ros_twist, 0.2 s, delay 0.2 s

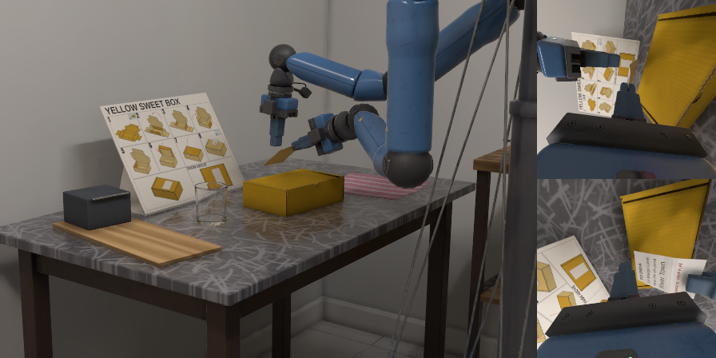R 632 35 910, 7 3 -100, -100 -5 -8, 0. L 528 56 916, 92 3 -39, -39 -1 -92, 0. Base. Camera -893 1571 1271, 70 -69 -21, -70 -71 1

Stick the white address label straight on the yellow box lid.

right_twist: {linear: {x: 0.000, y: 0.000, z: 0.000}, angular: {x: 0.00, y: 0.00, z: 0.00}}
right_gripper: {position: 0.000}
left_twist: {linear: {x: -0.004, y: -0.014, z: 0.000}, angular: {x: 0.00, y: 0.00, z: 0.00}}
left_gripper: {position: 0.000}
cmd_vel: {linear: {x: 0.000, y: 0.000}, angular: {z: 0.00}}
